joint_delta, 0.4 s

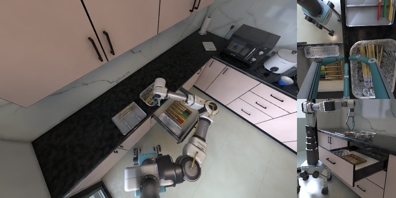R joints 95 44 -81 114 93 -98 67, 560 -149 302, 0 0 -100, 100 8 0, 19, tips 0 -16 199, 14 8 199, -14 8 199. Torso joints 282. Base. Camera 125 -16 1161, 49 -6 -87, -12 -99 0

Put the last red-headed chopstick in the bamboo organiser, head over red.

R502364493474498509466499t500500500i500500500m500500500 T501 B500500500
